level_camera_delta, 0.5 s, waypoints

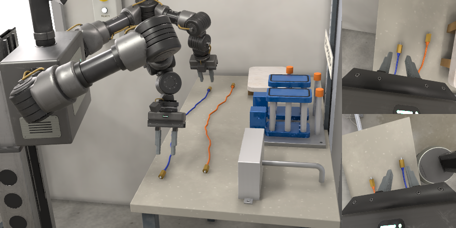R -59 694 1326, -9 91 -40, -98 -1 21, 36. L 114 704 2003, 14 91 38, 95 -2 -31, 36. Base. Camera 771, -2 40 92, 100 6 0

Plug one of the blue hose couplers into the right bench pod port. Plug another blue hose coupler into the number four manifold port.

R489516503494505500500 L502505501506495500500 B500500500
